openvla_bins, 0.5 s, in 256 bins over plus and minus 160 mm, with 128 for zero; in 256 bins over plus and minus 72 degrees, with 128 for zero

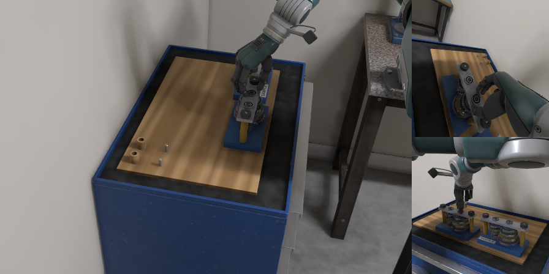R 118 -126 1296, -4 78 63, -88 27 -39, 34, tips 15 22 125, 24 71 125, 6 71 126, -10 40 66, -22 39 59. Base. Camera 831, 3 -78 -62

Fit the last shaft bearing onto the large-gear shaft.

130 116 120 128 128 128 104 128 124 128 128 132 128 128 132 128 128 128 128 128 128 128 128 128 128
